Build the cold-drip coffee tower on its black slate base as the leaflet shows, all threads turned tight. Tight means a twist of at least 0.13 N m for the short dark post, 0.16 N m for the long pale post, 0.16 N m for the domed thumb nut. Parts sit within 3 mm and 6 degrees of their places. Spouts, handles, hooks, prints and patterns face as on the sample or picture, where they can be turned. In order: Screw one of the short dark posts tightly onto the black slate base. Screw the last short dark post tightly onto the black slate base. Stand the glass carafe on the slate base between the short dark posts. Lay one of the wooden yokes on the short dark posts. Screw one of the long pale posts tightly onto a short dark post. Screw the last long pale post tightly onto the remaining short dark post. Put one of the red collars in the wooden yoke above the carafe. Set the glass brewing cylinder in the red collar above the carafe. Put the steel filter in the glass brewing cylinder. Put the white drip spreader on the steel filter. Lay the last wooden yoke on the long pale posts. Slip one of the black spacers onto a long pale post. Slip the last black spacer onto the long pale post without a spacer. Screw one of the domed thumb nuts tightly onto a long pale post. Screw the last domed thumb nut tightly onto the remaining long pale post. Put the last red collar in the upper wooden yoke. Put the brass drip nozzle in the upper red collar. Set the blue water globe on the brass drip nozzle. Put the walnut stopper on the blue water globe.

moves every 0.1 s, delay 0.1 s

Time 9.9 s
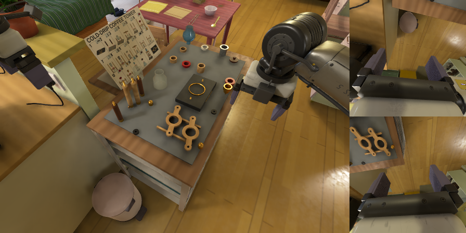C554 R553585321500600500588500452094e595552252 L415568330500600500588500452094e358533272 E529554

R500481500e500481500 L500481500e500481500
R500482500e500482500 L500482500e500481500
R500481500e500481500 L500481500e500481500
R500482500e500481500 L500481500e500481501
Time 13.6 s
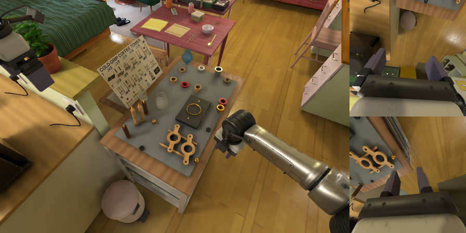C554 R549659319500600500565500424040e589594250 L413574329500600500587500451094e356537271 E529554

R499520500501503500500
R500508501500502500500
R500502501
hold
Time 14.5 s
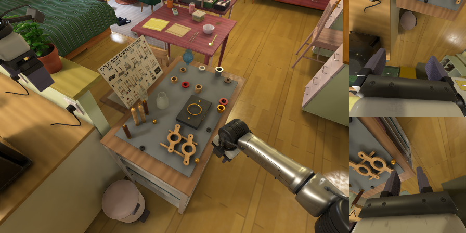C554 R548669320500600500562500421040e586599250 L413574329500600500587500452094e356537271 E529554

B520500532
B526499541
B531498550
B536496557
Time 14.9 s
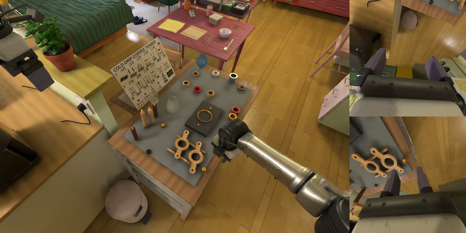C555 R547667323500600500563500422040e586597251 L412572330500600500588500453094e356536272 E529554

B541494564
B546492569
B549489574
B551485578
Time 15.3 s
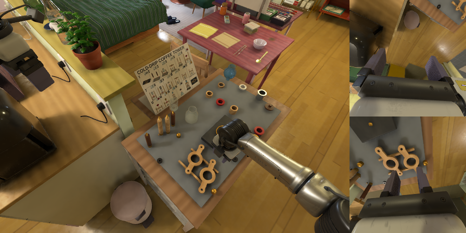C554 R547672327500600500563500423040e586602254 L411577333500600500588500453094e356541275 E529554

B552481581
B552478582
B551475583
B549472582
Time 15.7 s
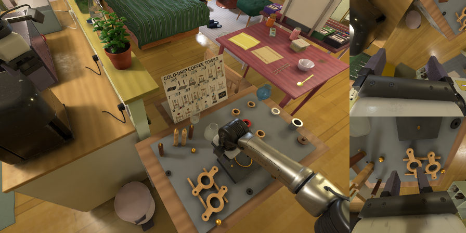C555 R552669320500600500564500423040e591599248 L416574325500600500589500454094e361537268 E529554

R500500499 B546470580
B542469577
B537468573
B532469568
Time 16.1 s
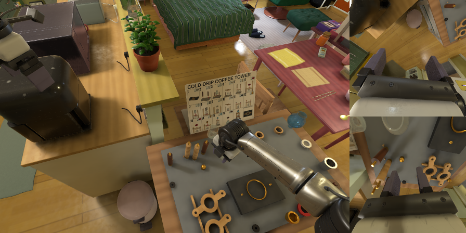C554 R550668325500600500563500423040e589598254 L415573331500600500589500453094e358536275 E529554

B527471562
B523474555
B518477547
B514480539
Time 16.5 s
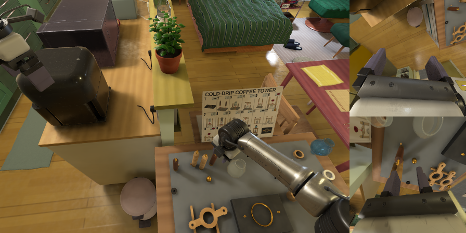C554 R547667324500600500562500422040e585597254 L412572332500600500588500452094e355535276 E529554

B510485530
B506490520
B503495511
hold
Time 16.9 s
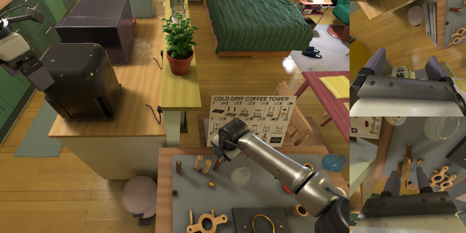C554 R547668321500600500562500421040e586598252 L412573329500600500588500452094e355536272 E529554

hold
hold
hold
hold
E492502
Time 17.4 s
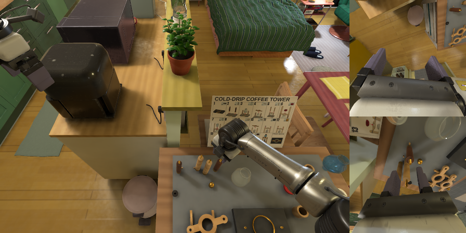C554 R548668320500600500562500421040e586598252 L413573330500600500587500451094e355536272 E529554

E469506
E435513
E402520
E381524
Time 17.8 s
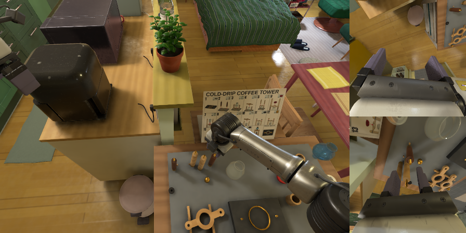C555 R542668323500600500567500425040e584598258 L406572324500600500590500457094e353536262 E523556

E376525
E390522
E419516
hold
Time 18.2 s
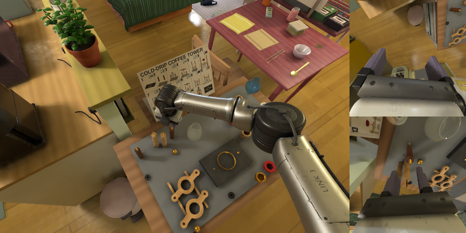C561 R496666335500600500594500465040e565597297 L377571271500600500600500505094e359535192 E495562

hold
hold
hold
hold
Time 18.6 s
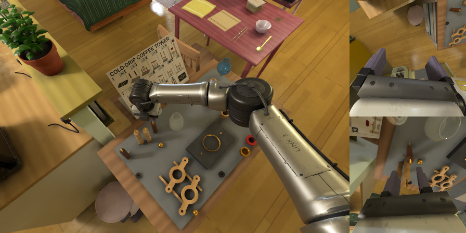C563 R475660333500600500599500485040e550591309 L371565246500600500597500525094e369529165 E486563

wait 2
R502505501
R505511502
R506514503500501500500
R505512503
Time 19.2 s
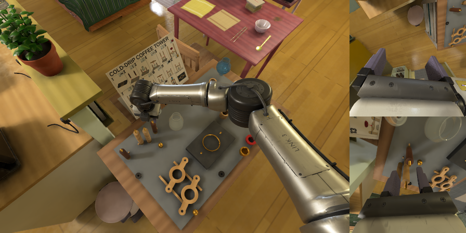C563 R475663333500600500599500486040e550592309 L371565245500600500597500526094e370529164 E485563

R503508501
hold
hold
hold
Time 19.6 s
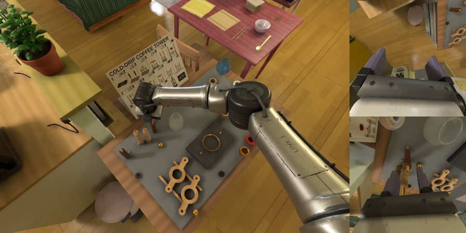C563 R477666334500600500599500485040e550594309 L371565245500600500597500526094e370529164 E485563

hold
R499505500
R499512500
R500522499
R501528500
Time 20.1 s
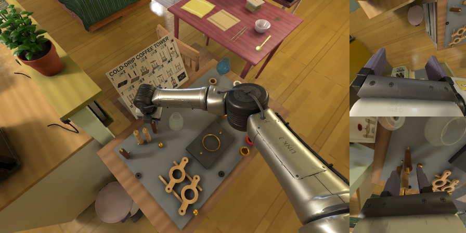C563 R477670334500600500599500485040e549595308 L371565245500600500597500526094e370529164 E485563

R500530500
R499527500
R500521500
R501513500
